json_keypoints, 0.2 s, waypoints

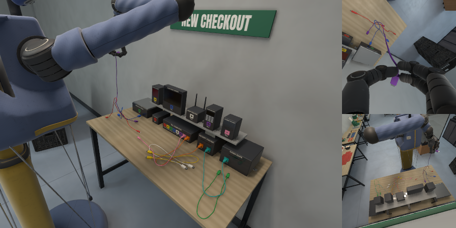R 580 117 569, 12 50 -86, -57 74 36, 0, tips 0 -14 158, 15 5 159, -15 12 160. Base. Camera -145 -1050 787, 68 58 -45, 67 -74 6
{"arm": {"points": [565.9, 56.5, 672.2, 585.6, 109.5, 565.9, 574.1, 124.2, 573.0], "thumb": [0.0, -13.8, 157.8], "index": [15.2, 4.9, 159.3], "middle": [-15.2, 11.7, 159.7]}, "base": [0.0, 0.0, 0.000]}

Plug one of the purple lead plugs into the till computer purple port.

{"arm": {"points": [563.3, 49.4, 716.1, 584.0, 106.9, 612.3, 570.9, 120.4, 619.1], "thumb": [0.0, -10.4, 156.1], "index": [15.2, 3.0, 158.0], "middle": [-15.2, 8.9, 158.3]}, "base": [0.0, 0.1, 0.001]}
